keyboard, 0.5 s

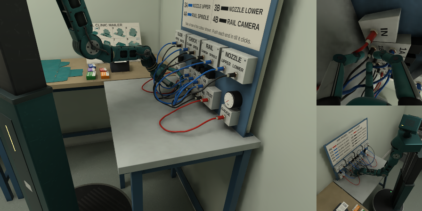R 114 386 994, 88 47 -11, 31 -72 -62, 25, tips 0 -22 152, 18 10 152, -18 10 152. Base. Camera 444, 1 46 89, 100 -2 0

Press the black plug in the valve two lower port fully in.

> d10 f4 s3 k2 q1 l1 x1 thumb 0 1 0 middle -1 1 1
